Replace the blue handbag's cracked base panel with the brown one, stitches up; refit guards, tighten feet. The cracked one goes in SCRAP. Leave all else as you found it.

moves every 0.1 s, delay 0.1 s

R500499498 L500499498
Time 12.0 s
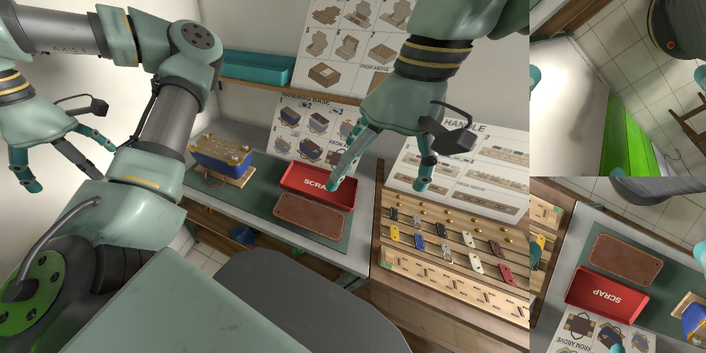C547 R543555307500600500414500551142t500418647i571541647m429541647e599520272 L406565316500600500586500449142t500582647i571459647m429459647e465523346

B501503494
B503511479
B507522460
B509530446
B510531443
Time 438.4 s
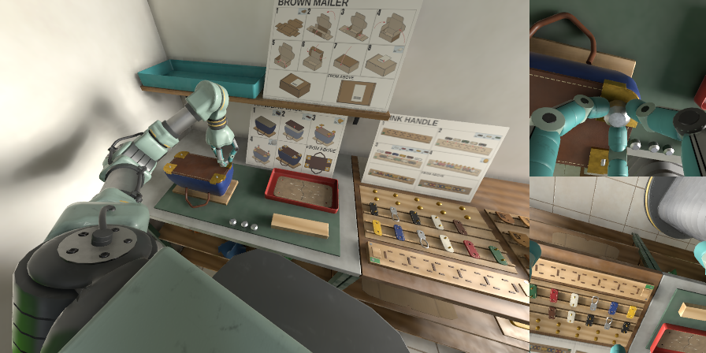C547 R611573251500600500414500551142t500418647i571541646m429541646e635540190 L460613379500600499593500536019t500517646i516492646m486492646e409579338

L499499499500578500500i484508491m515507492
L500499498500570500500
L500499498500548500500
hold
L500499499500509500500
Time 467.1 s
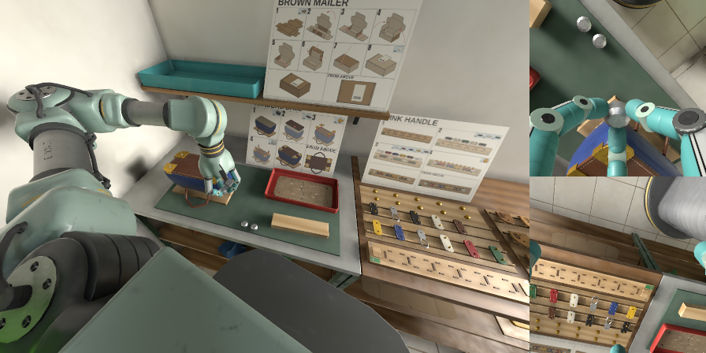C547 R611573251500600500414500551142t500418647i571541646m429541646e635540190 L464606340500600500463500407019t500517646i516491646m485491646e395543332

L482496528500442500500
L482497528500442500500
L482498528500443500500
L482499528500443500500
L483501526501443500500
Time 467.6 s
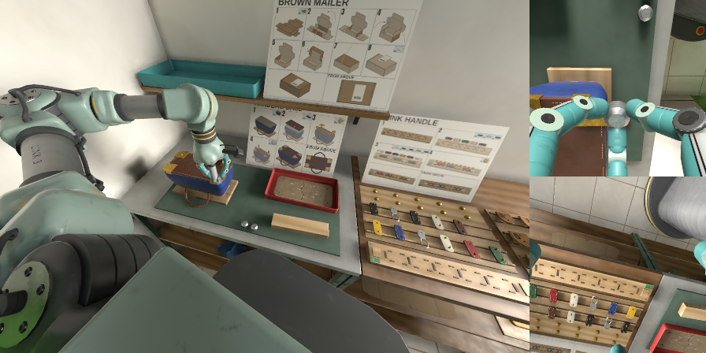C547 R611573251500600500414500551142t500418647i571541646m429541646e635540190 L458605352500600499539499408019t500517646i516491646m485491646e391543329

L484506524501443500500i487506493m511509493
L487508518500453501500
L492506511500469500500
L496503505
Li489508494
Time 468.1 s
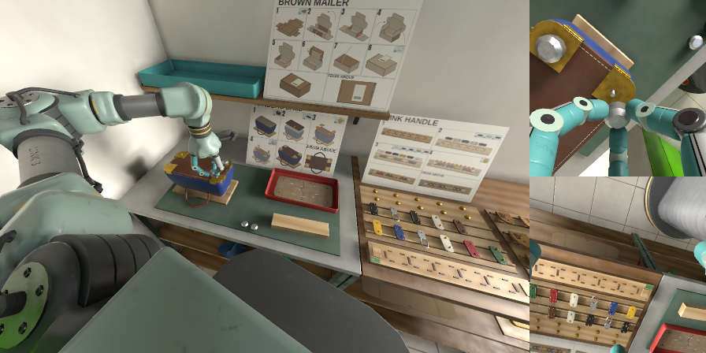C547 R611573251500600500414500551142t500418647i571541646m429541646e635540190 L453607359500600499582500443019t500517646i515490645m484491646e390544328

hold
hold
L503503501500497500500
L505507504500495500500
L506511504500494500500
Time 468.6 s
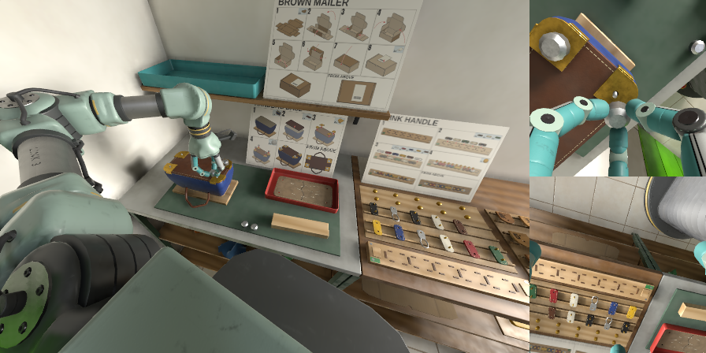C547 R611573251500600500414500551142t500418647i571541646m429541646e635540190 L453608359500600499584499446019t500517646i515491645m484492646e390544328

L504511503
L502510501
L500507500501499500500m512507493e504498503
hold
hold
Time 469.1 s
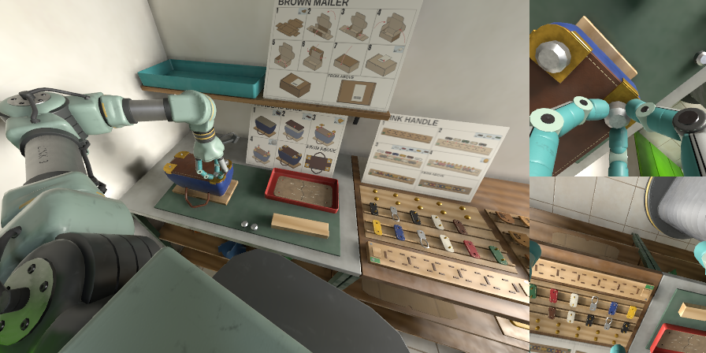C547 R611573251500600500414500551142t500418647i571541646m429541646e635540190 L455612360500600500587500450019t500517646i515491646m484491646e392545329

L500499499500500500500
hold
hold
L499499499500525500500t500489495i487508493m513508494
L499499499500550500500t500488494i486509492m514509493
L499499499500571500500
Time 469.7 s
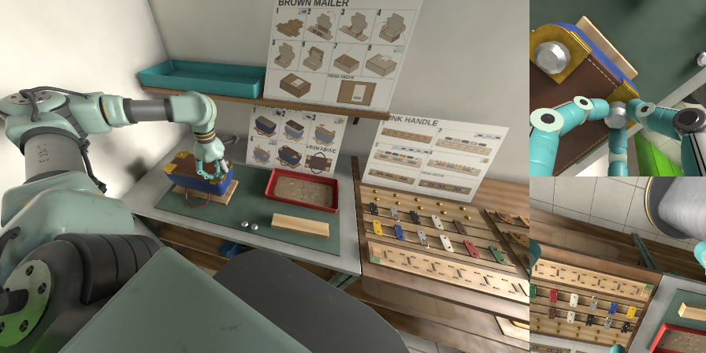C547 R611573251500600500414500551142t500418647i571541646m429541646e635540190 L455613361500600500585500447019t500517646i515491646m484491645e392544330

L500499499500579500500
L500499499500581500500
L500499499500582500500
L500499499500582499500
L500499499500583499500e501504501
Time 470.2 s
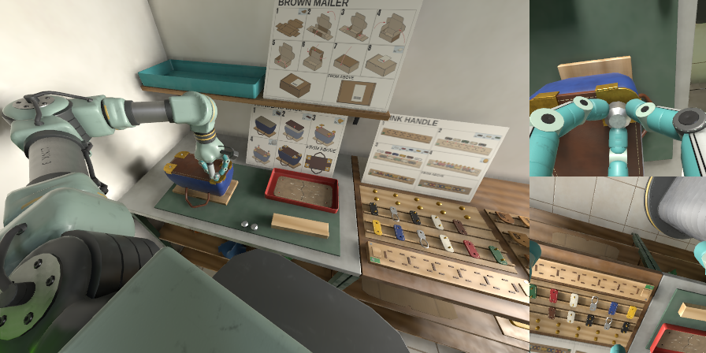C547 R611573251500600500414500551142t500418647i571541646m429541646e635540190 L455613361499600500500500400019t500517646i515491646m484491646e392547330

L500499499500583500500
L500499499500583500500
L500499499500582500500
L500499499500582500500
L500499499500582500500t500487494i488510492
